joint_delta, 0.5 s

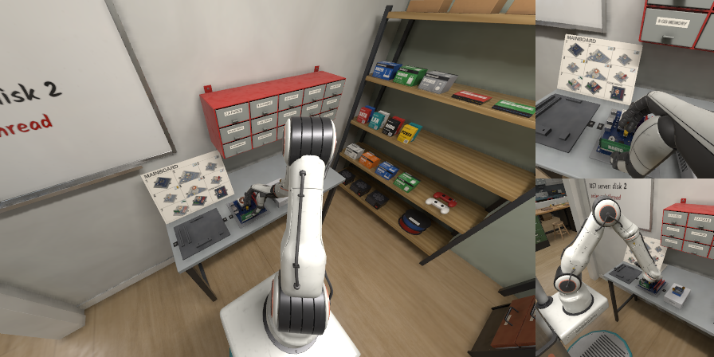R joints 35 32 123 -77 -46 87, 555 -113 100, 4 46 -89, 100 -5 2, 55, tips 22 28 177, 34 104 178, 9 104 178, -14 57 91, -31 56 81. Torso joints 578. Base. Camera 12 113 881, 61 -37 -70, -52 -85 0

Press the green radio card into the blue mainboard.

R600439481350431630501t500501500i500501500m500502500r500500502l501500503 B500500500
